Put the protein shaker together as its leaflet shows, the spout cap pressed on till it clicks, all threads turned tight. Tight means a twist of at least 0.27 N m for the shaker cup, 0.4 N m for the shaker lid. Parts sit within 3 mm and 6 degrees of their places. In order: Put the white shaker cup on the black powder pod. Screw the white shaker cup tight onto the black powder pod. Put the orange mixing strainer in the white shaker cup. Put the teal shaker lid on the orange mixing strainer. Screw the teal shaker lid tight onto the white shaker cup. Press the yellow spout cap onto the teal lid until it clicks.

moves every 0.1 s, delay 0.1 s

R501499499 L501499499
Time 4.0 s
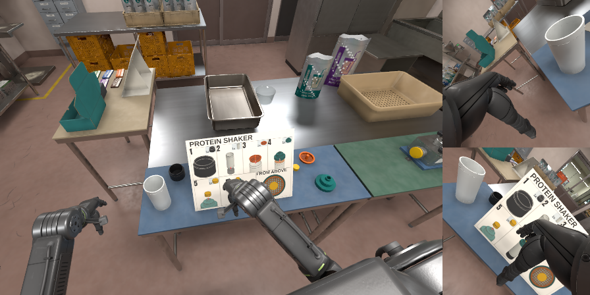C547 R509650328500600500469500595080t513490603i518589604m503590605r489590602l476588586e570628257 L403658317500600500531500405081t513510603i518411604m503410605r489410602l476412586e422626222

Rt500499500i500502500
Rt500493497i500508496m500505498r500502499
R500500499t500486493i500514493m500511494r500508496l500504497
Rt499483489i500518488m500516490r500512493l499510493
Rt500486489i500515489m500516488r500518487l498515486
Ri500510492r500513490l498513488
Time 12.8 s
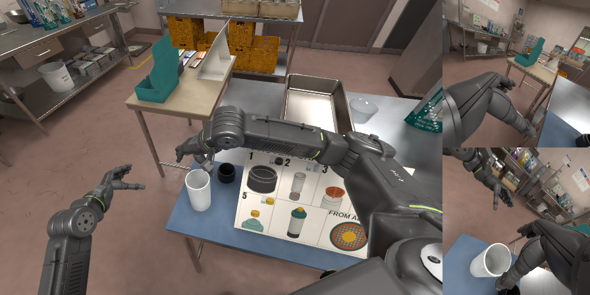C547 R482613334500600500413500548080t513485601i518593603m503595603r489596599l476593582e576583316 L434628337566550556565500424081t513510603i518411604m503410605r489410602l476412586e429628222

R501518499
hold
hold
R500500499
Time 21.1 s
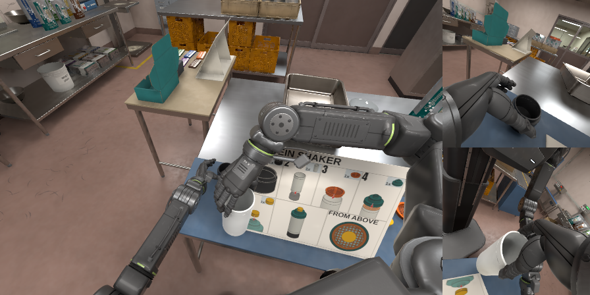C547 R511606304500600500424500435073t513498605i518584606m503582605r489578603l477580589e599564307 L500651359577550541547500412081t513510603i518411604m503410605r489410602l476412586e447623251

L515518508t500496501i500505501m500505500r500505500l500503502e514491516
L512513506t500496501m500505500r500505500e513492513
L508507503t500495500i500505500m500505500r500505500e509495509
L504503500t500494500i500505500m500505500r500505500l500503502e504496506
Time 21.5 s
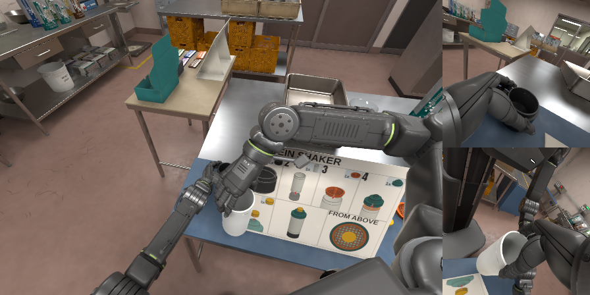C547 R511606304500600500424500435073t513498605i518584606m503582605r489578603l477580589e599564307 L504657362577550540547500412078t513506604i518416605m503415605r490415602l476415587e451620256

L501502499t500495500i500505500m500505500r500505500l500504502e500497504
Lt500494500i500505500m500505500r500505500e498498503
L499501499t500499500i500501500m500505500r500505500l501503501
L499501499t499492501i500503501m500502500r500505500l501506502
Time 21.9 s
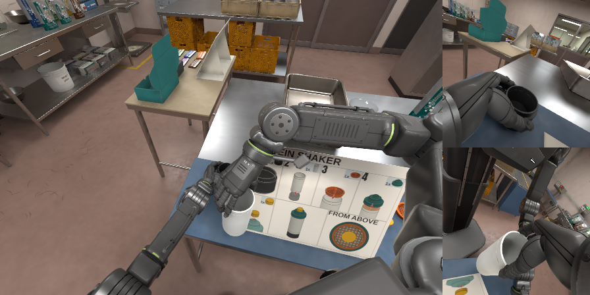C547 R511606304500600500424500435073t513498605i518584606m503582605r489578603l477580589e599564307 L505658362577550541547500412069t513502604i518421605m503420605r490421602l476419589e451619258

L500502499t500477500i499510501m500505500e498498503
Lt501464497i499517500m500508500r500504500e498497504
Lt501462495i499519500m500510500r500505500
L499500499t500462494i499520499m500511499r500506500
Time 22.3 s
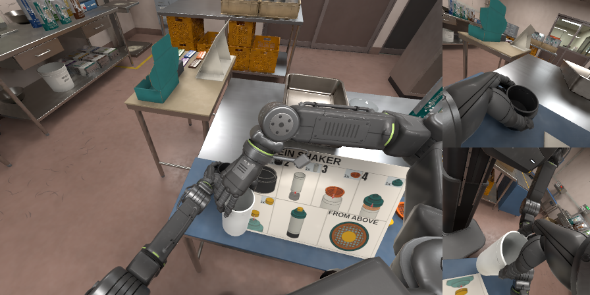C547 R511606304500600500424500435073t513498605i518584606m503582605r489578603l477580589e599564307 L505658362576550541547500412066t514500605i518422606m504421605r490423602l477424591e451619258

L499497499e495498503
L499494498e491499502
L495487492e481501498
L490482482e472505489
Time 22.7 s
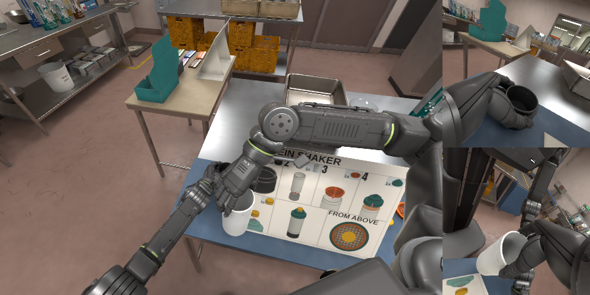C547 R511606304500600500424500435073t513498605i518584606m503582605r489578603l477580589e599564307 L505657362576550541547500412065t514499605i517422605m503421605r489423602l477424591e449619259

L483482467e463511475
Ri499491502m500491501r501499500 L476487454e459514463
L472493445t499463495i500520500r501506500e458515453
R498499499 L469498442e462513447
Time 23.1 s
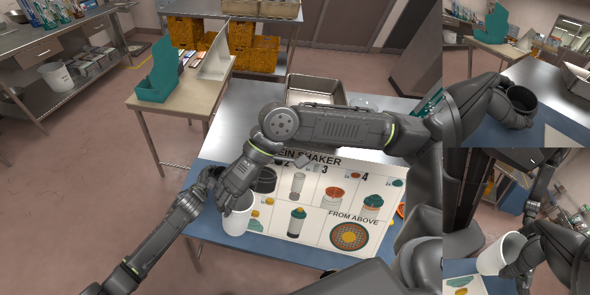C547 R511606304500600500424500435073t513497605i518585606m503582606r489578603l477580589e599564307 L499652351576551541547500412065t514499605i517422605m503421605r489423602l477424591e439622252

R490498504500496500500 L469502443
R480498511500491500500 L471506448
R468499523500487500500e460501529 L477512459
R460502532500486500500e451492533 L484517472
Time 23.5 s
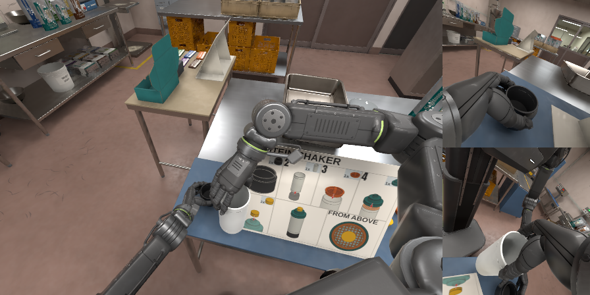C547 R508605307500600500427500431073t513497605i518585606m503582606r490578603l477580589e596565310 L489653334576551541547500412065t513499605i518422605m503421605r489423602l477424591e427626235

R457507539500485500500e444486533 L491516484
R458512543501485500500e443482529 L496513492
R464516540501486500500e446482523 L498507497
R472519534502487500500t500518501e452484517
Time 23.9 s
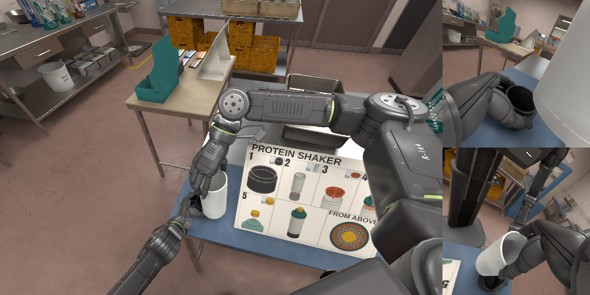C547 R495608320500600499440499420073t513497605i518585606m503582606r490578603l477580589e579562320 L487658329577550541547500412065t513499605i518422605m503421605r489423602l477424591e425627227

R481520524502488500500e463488511
R489519516502490500500e473490507
R495514508501493500500e483494504
Lt498463494m500511500
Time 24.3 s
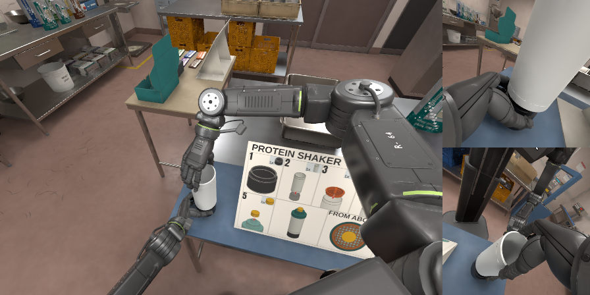C547 R488615328500600500451500413073t513497605i517584606m503581606r490578603l477580589e565557325 L487658329577550541547500412065t514499605i518422606m504421605r490423602l477424591e425626227

hold
R500499500
hold
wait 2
R499503500
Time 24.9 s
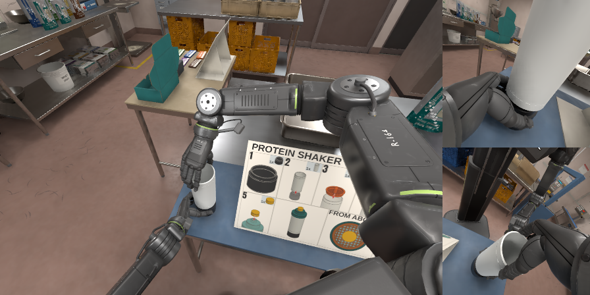C547 R488615329500600500453500412073t513497605i517584606m503581606r490578603l477580589e563556326 L487658329577550541547500412065t514499605i518422606m504421605r490423602l477424591e425627227

R499507501
R499508501
R499507500
R500506499
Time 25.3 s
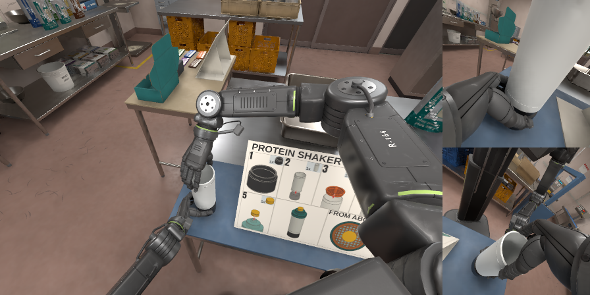C547 R488617329501600500453500412073t513497605i517584606m503581606r490578603l477580589e563557326 L487658329577550541547500412065t514499605i518422606m504421605r490423602l477424591e425627227

R500506499t501518502r500499500 Lt497464494
R501506499
R501506498500504501500
R501505497501523500500
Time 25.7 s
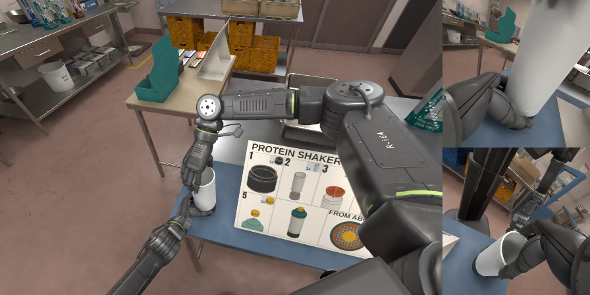C547 R488620329500600500453500412073t513497605i518584606m503581606r490578603l477580589e562558326 L487658329577550541547500412065t514499605i518422606m504421605r490423602l477424591e425627227

R500504497501544500500e534495492
R500503498500561500500e542487489
R499503499500568501500
R499503499500565501500e526470491
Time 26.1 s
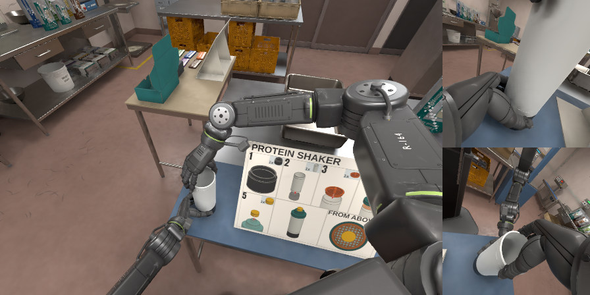C547 R488621329501600501418502443074t513497605i518585606m503581606r490578603l477580589e571557324 L486658329577550540547500412065t514499605i518422606m504420605r490423602l477424591e425627228

R499503498500560502500e516473493
R499503497499556501500e512492495
R498503497499558501500e511518496 Le500501499
R498502498500562501500
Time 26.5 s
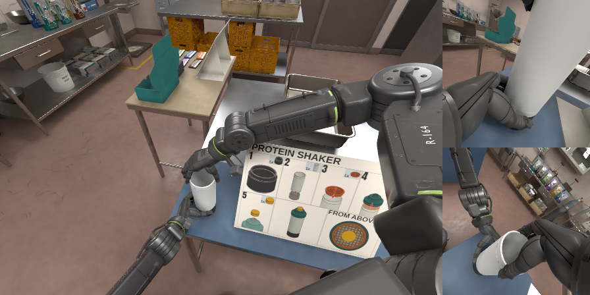C547 R488621329502600500400502508074t513497605i518585606m503582606r490578602l477580589e578549322 L487658329577550540547500412065t514499604i518422606m504420605r490423602l477424591e425627228

R498502500501567502500
R497502501502570502500t502517501r500497500e473526509
R497502501501571502500e455506515
R496502500501570501500e431472518 Le502501500
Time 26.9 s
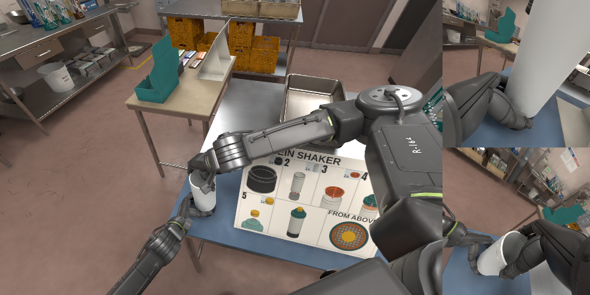C547 R487621329501600499432501574073t512497605i518585606m503582606r489579602l477580589e577559322 L486658329577550540547500412065t513499604i518422606m504421605r490423602l477424591e425627228

R497502500501570500500e408434513
R499501502501571499500t504517502e396418500
R502501504502572498500e398426486
R503500504502569498500e415448479
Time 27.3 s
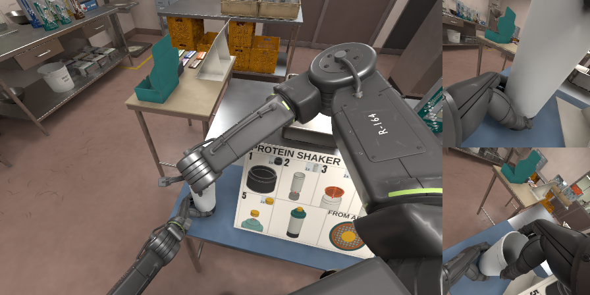C547 R485621329498600498504502600073t511497605i518585606m503582606r489579602l477580589e552544327 L486658329577550540547500412065t513499604i518422606m504421605r490423602l477424591e425627227

R502500502501551498500e442471482
hold
R500500500
hold
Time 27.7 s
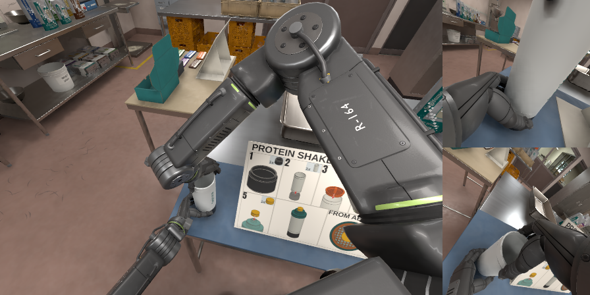C547 R486621330500600500554500584074t513497605i518585606m503581606r489578602l477580589e531530321 L487658329577550540547500412065t513499604i518422606m504421605r490423602l477424591e425627228

hold
hold
R500500499t501509501i499495501m500496500r500499500
R500499499t500501500i500499500m500500501r500501500e496495497
R502498499t500499500i500501500m500501500l500501500e494491495
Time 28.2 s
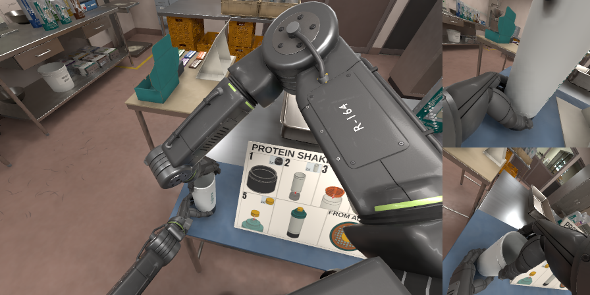C547 R486621330500600500555500583074t513496605i517584606m503582606r489578602l477580589e530530321 L487658329577550540547500412065t513499604i518422606m504421605r490423602l477424591e425627227

R503497500500497500500t500498500i500502499m500502500r500502500l501500500e496488494
R502497500500478500500t500498500i500503499m500502500r500502500l500502499e508487497
R501498499500456500500t500498500i500503499m500503500r500503500l500503499e525491502
R501499499500439500500t500494498i500505498m500506499r500509500l500505498
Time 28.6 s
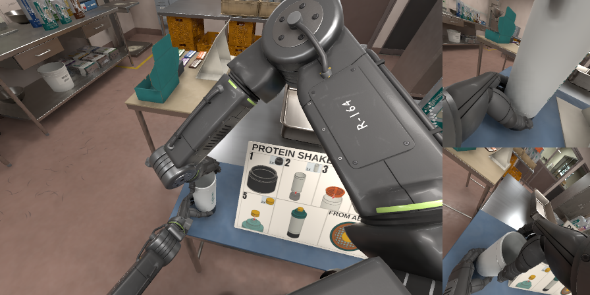C547 R487621330500600500545500589080t513493604i518587605m503584606r489580602l477581589e530526319 L487658329577550541547500412065t513499604i518422606m504421605r490423602l477424591e425627227

R501500497500432500500t500494498i500503499r500510499l500506497e558505511
R501499497500430500500t500495498i500501500m500504499l500506496e577522514
R501499496500429501500t500498499m500502499r500504499e587536511
R502499498500429501500t500501500l499502499e588540504
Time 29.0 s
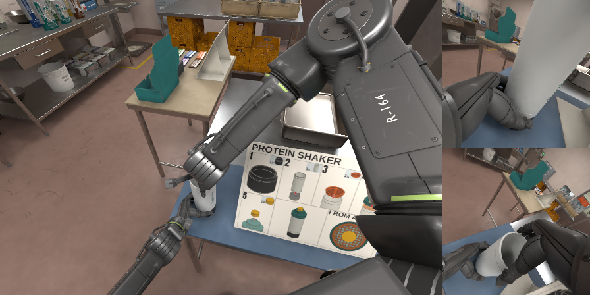C547 R486621329501600499471502596080t513487602i518591604m503590605r489590602l477588586e546527322 L487658329577550541547500412065t513499604i518422606m504421605r490423602l477424591e425627227

R502499499501430501500e574534497
R502499500501436502500e551521494
R501500499500442502500e524501494
R500499498499448502500e492472494
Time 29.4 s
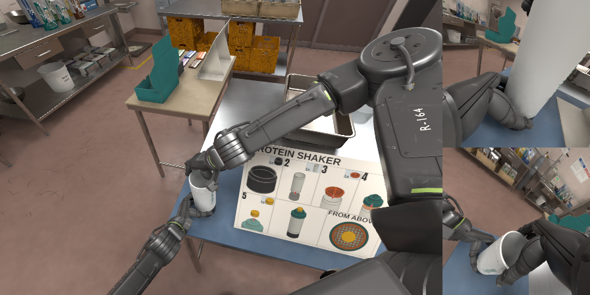C547 R487621328503600499412503548080t513489603i518590604m503591605r489591601l476589585e569537322 L486658329577550541547500412065t513499604i518422606m504421605r490423602l477424591e425627227

R499498501500458503500e481469496
R498496505501468503500
R498497505502474503500
R500498501500475502500e523545504
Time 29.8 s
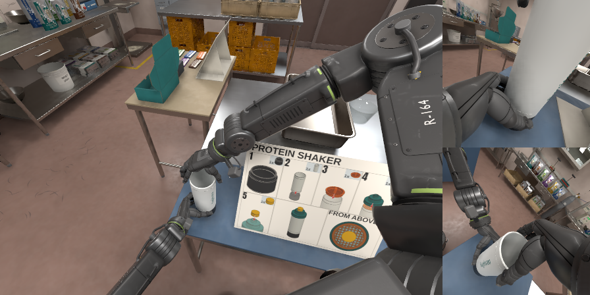C547 R487621329501600500400501503080t513489603i518590604m503591605r489591601l476589585e568531321 L487658329577550541547500412065t513499604i518422606m504421605r490423602l477424591e425627227

R501499499500474501500e522548503
R502499499500467500500
R501500500500453500500
R501501500499440500500t500503501i500495501m500495500r500495501l500496503
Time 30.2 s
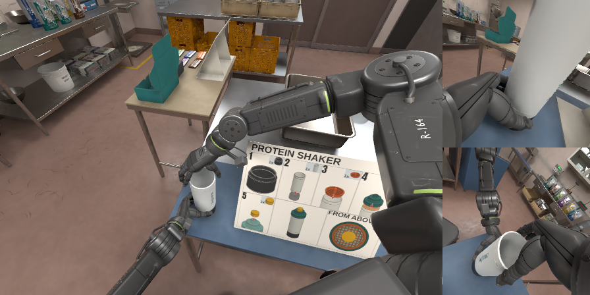C547 R487620329501600501405501470080t513489603i518590604m503591605r489591601l476589585e574545322 L486658329577550541547500412065t513499604i518422606m504421605r490423602l477424591e425627227

R501501499499432501500e462527511
R500501499499441501500
R499501499499462501500t500506501i500495500m500494500r500495500
R499502499t500509501i500494500m500494500
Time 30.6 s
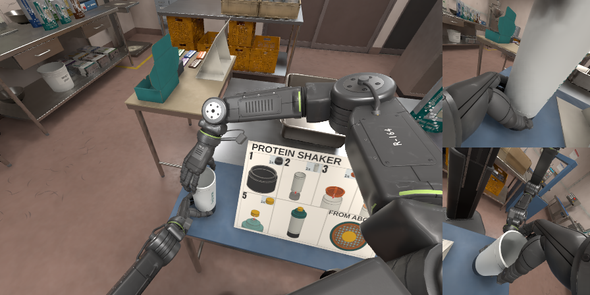C547 R488621329500600500445500416080t513491603i517585605m503586605r489587602l476585587e565555325 L487658329577550541547500412065t513499604i518422606m504421605r490423602l477424591e425626227

Rt500508501i500494501m500494501r500495500l500502499
R501503499t500502500i500499500m500494500r500495500l500504498
Rt499507501i500495501m500498500r500493500
R500504499t500519501i500489501m501495500r500493500l501500500 Li498519500m501511500r501507501
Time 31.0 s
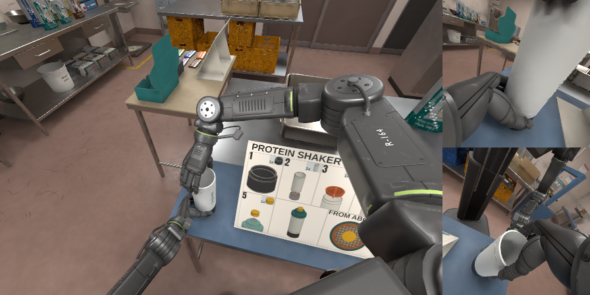C547 R487621329500600500453500412073t513495604i517582605m503581605r489580602l476588586e561556326 L486658329577550541547500412065t513499604i518422606m504421605r490423602l477424591e425627227

Rt501531500i500484501m501493500
R500504499501511500500t501534499i500482501m501491500
R500504499501531500500t501534498m500490500r501496500l500499501 Li498519499r501506500
R500504499500549500500i499482500e534490493
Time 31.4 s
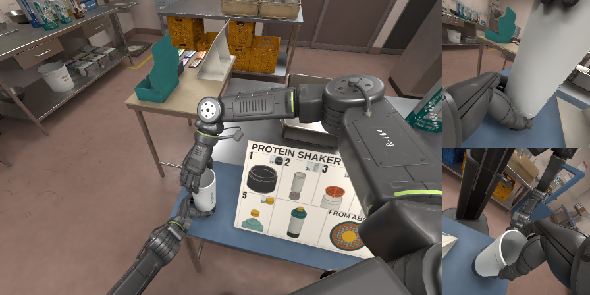C547 R487621329500600500448500414070t513497604i518580605m504580605r489576602l477587586e562556326 L486658329577550541547500412065t513499604i518422606m504421605r490423602l477424591e425627227

R499504499500560500500e534481491
R499503499500560500500t502533498l500501500
R499503499500554501500
R499503499500548501500l500499501
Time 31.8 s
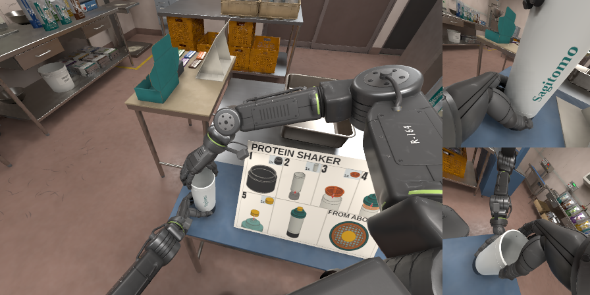C547 R487622329501600501408502462070t513498604i518580605m503581605r489576602l477587586e572551324 L486658329577550540547500412065t513499604i517422605m504421605r490423602l477424591e424626228

R499503499499543501500e496466497
R499503498499541501500t502533498l500498501e501488498
R499503498499539501500
R499503499500541501500l499500500
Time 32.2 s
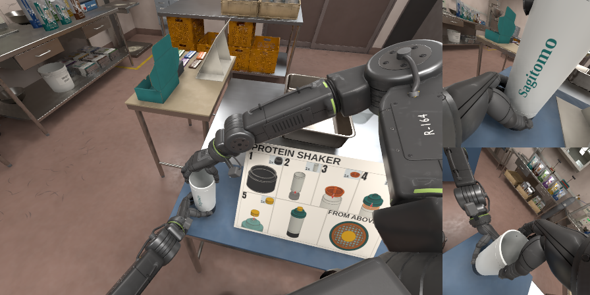C547 R487622329501600500401501510070t513498604i518580605m503581605r489575602l477585588e574541322 L486658329577550540547500412065t513499604i517422605m504421606r490423602l477424591e425627228

R499503500500549500500l500503498
R498503501501557501500
R498502501501563501500e478528509
R498502501501565501500t503532498l500503498e461515512
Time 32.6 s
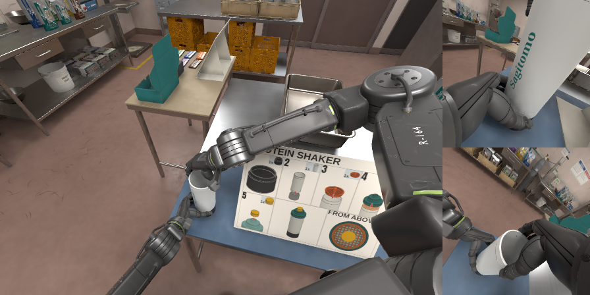C547 R487622329501600499421501561070t513498604i518580605m503581605r489576602l477587586e576550322 L486658329577550540547500412065t513499604i517422605m504421606r490423602l477424591e424627228

R498502500501566501500e443493514
R497502500501565500500e424466511
R498502500501565499500e409442502
R500502501501563499500e410439492
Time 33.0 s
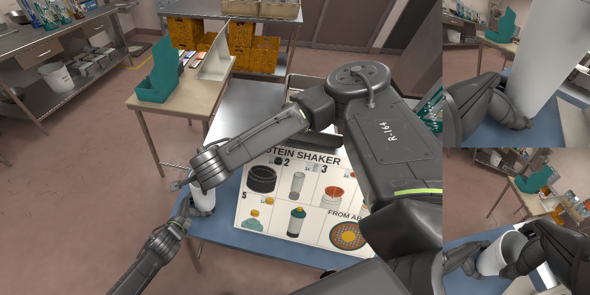C547 R486622329499600499482501598070t512498604i518580605m503581605r489576602l477589584e561550326 L486658329577550540547500412065t513499604i517422605m504421606r490423602l477424591e424626228

R501502502502553499500t505532498e426452486 Lt499463495i499519500m499511499
R501503502501541499500e445468485
R501503501501532499500t509532498i498481500e457477485
R502503501500527499500e467483487
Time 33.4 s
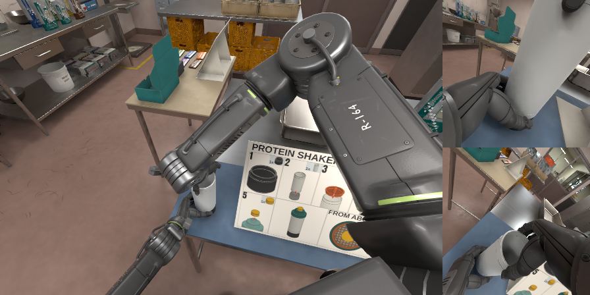C547 R487622330500600500538500593070t508498604i519580605m504581605r490577602l477589584e537533324 L487658329577550540546500411065t513499604i518422605m504421605r490423602l477424591e425626228

R501503501500519500500t512532499i497481501r500495500
hold
Rt513532498
Rt514533498i496481500
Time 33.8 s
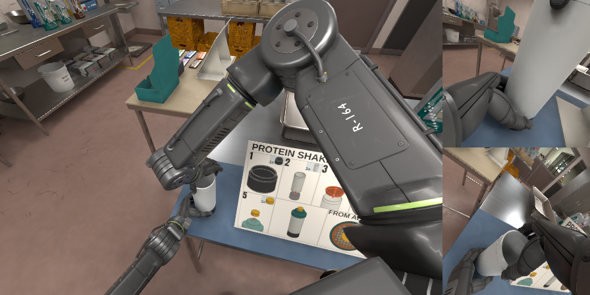C547 R487622330500600500554500584070t508498604i519580605m504581605r489577602l477589584e529529321 L487658329577550539546500411065t513499604i518422606m504421605r491423602l477424591e424626229

Rt515533498
hold
R501503501500498500500t517533498
R501503501500492500500t514532498i497482500m499489500e500497499 Lt501463495r500506500
R501502501500490500500t508515501i498492501m499495500r500498500
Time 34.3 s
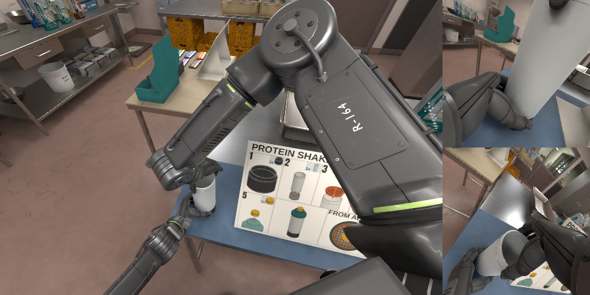C547 R487622330500600500552500586070t510498604i519580605m504581605r489576602l477589584e529529321 L486658329577550539545500411065t512499604i518422606m504421605r491423602l477424591e424626229

R501501501t498500500i501500500m500501500r500501500
R500500501t496499500i501501500r500502500l500501499
R500500500t497499500i501501500m501502500r501503500l500502499
Rt499499500i500502500m501502500r501503500l500503498
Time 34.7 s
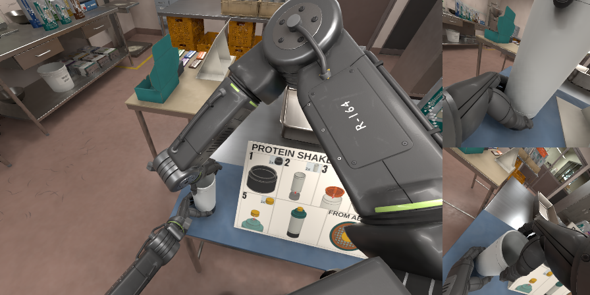C547 R487622330500600500545500589074t510495604i519582605m503582605r489577602l476590584e530527320 L486658329577550540546500411065t514499604i518422606m504421605r490423602l477424591e424626228

Rt500498500i500503500m500504500r500504500l500504497
Rt502492498i499506499m500508499r500511500l500507494
Rt503489497i499509498m500509499r500514498l499508493
Rt503493498m500506499r500510498
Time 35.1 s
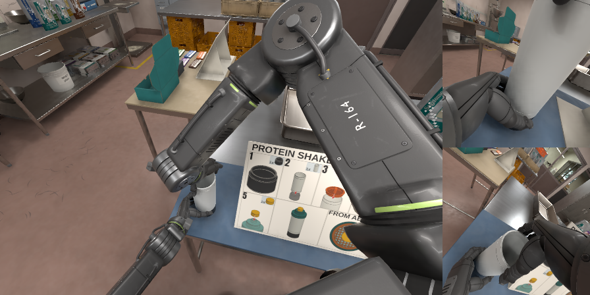C547 R487622330500600500545500589080t510490603i519587604m504589605r489586602l476596579e530527320 L487658329577550540547500411065t514499604i518422606m504421605r490423602l477424591e425627227

Rt502498499l500502499
R501500500l501499501
Rl501497503
R502500500l500496503
Rl500496504
